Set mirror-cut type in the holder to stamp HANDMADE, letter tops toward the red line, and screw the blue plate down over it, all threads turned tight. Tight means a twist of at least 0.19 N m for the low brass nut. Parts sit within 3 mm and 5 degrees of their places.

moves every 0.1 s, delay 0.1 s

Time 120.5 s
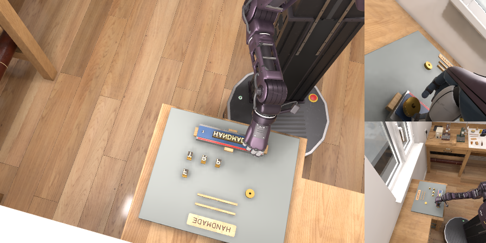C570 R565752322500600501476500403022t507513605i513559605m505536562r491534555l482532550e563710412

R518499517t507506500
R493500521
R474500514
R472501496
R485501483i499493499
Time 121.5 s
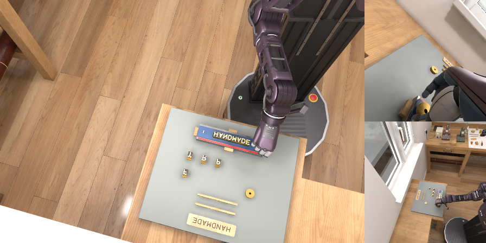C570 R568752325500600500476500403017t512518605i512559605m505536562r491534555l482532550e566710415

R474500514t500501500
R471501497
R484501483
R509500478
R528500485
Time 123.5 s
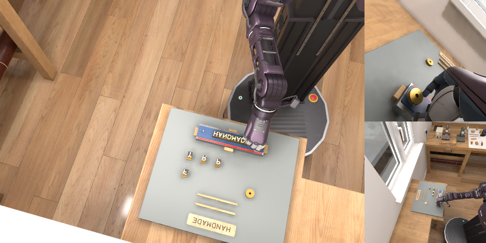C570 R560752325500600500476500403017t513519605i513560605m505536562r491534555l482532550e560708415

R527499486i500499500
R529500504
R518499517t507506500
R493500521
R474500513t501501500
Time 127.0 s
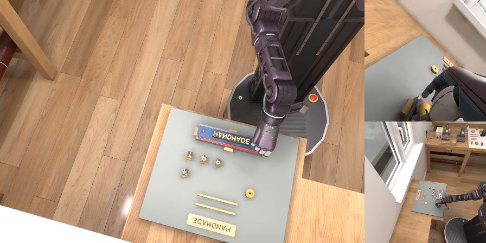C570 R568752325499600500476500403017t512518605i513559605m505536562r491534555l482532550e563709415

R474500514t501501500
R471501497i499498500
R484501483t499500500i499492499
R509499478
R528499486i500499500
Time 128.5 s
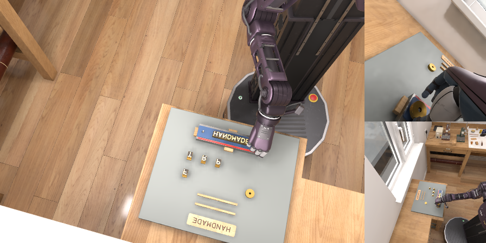C570 R567752323500600500476500403019t511516605i513559606m505536562r491534555l482532550e563710412

R493500521
R474500514
R471501497
R484501484i499492499
R509500479
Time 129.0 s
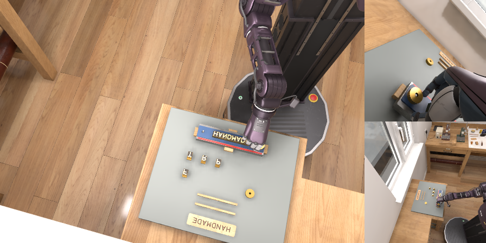C570 R560753326500600500476500403017t513519605i513560606m505536562r491534555l482532550e557707415

R528499485i500499500
R529500503
R517499517
R492500521i500501500
R474500513e478488514
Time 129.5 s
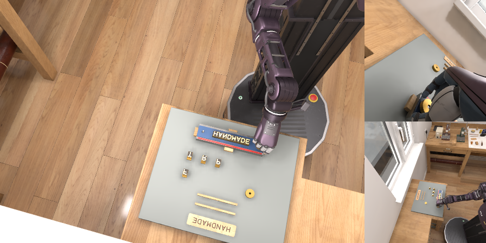C570 R567752327500600500476500403018t513519605i513562606m505536562r491534555l482532550e562709417

R471501496i499498499e477492497
R484501483i499492499e488500483
R509499479e506508479
R528499486i500499500e518510486
R529500504e518505504
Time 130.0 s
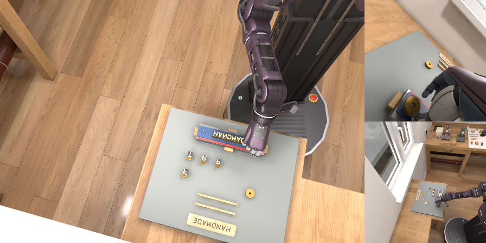C570 R563753323500600501476501403021t508514605i513559605m505536562r491534555l482532550e560709412

R518499517e510499518
R493500521e493492522
R474500513e480490515
R471501496
R484501483i499492499
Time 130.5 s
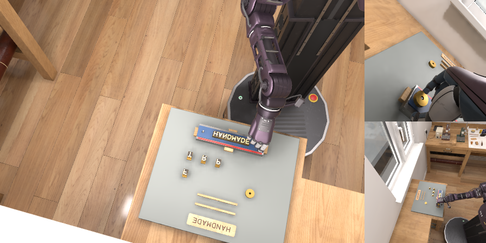C570 R561753328500600500476500403018t513519605i513562606m505536562r491534555l482532550e557707417

R509499479
R528499486i500499500
R529499504
R517499517
R492500521
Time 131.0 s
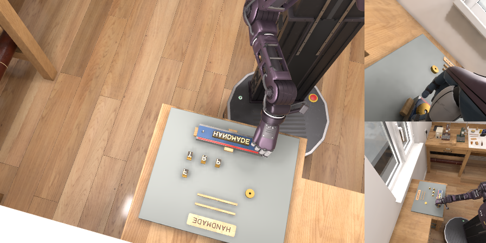C570 R568752325500600500476500403017t512518605i513560605m505536562r491534555l482532550e562709415

R474501514
R473501502
R484501493i499492499
R496499490i500496499
Ri500499500
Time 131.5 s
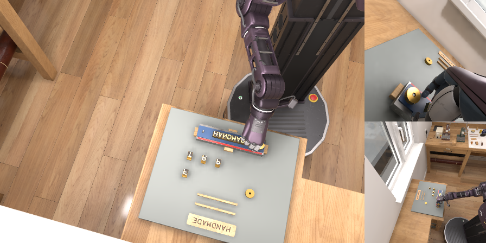C570 R559753326500600500476500403016t513519605i513559605m505536562r491534555l482532550e556707416

hold
Ri500501500
hold
R499500497
R499500493
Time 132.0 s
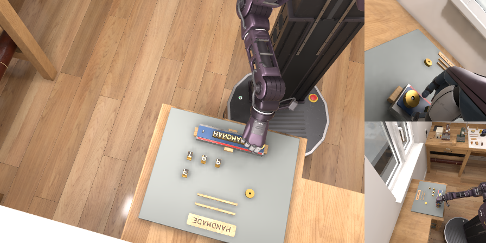C570 R560752326500600500476500403016t513519605i513560605m505536562r491534555l482532550e556707415

R507500489
R523500488
R529500497
R525499512
R505500520t505506499
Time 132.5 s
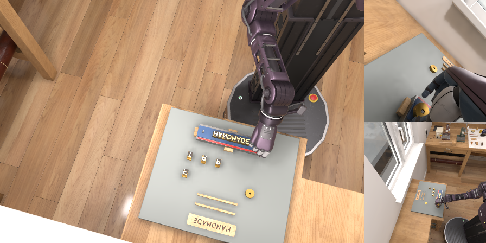C570 R567752324500600500476500403018t512517605i513560605m505536562r491534555l482532550e562709413

R482500519t501502500
R472500505
R475501489i499493499
R497500480i500493500
R521499480i500498500
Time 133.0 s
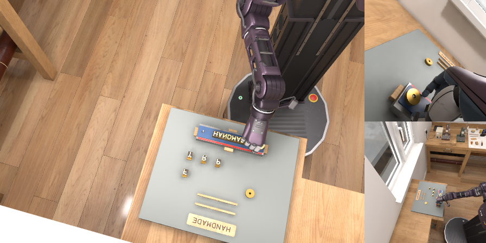C570 R560753324500600500476500403016t513519605i513559605m505536562r491534555l482532550e556707414

R530499490
R522499501i500501500
R509499506499497500500t505506499
R501499506500492500500t501502500
R497497502500484500500
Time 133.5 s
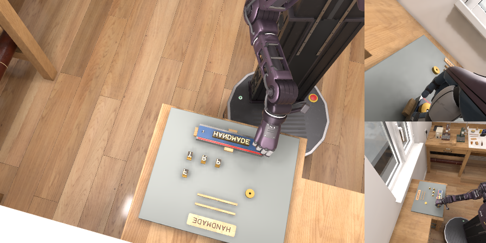C570 R568752324500600500480500402016t513520604i513560605m505536562r491534555l482532550e560709413

R496498501500475500500e452479496
R496499501500469500500t500499500e443472492
R496500501500466500500e443467486
R496500500500465499500e448464480
R496500500500466499500
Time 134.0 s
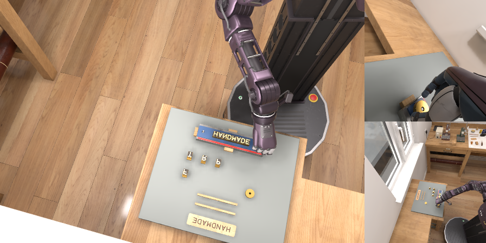C570 R565752324499600500530500405017t513519605i513560605m505536562r491534555l482532550e536696408

R496500501500471499500
R497502501500479500500
R498503500500487500500
R500503500
R501502500
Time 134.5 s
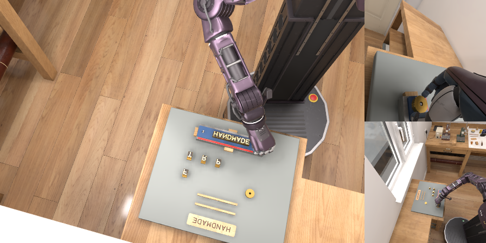C570 R564753325500600500559500419017t513518605i513560605m505536562r491534555l482532550e525686400

Rt499501500
hold
hold
R501500500499500499500
R500499500497500498500
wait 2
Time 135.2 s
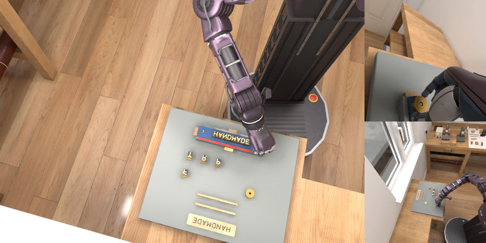C570 R564753325502600497559497419016t513519605i513560605m505536562r491534555l482532550e525685401

hold
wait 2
R502500499t500506500i500495500
hold
Rt500506500i500495500
Rt500502499i500499499
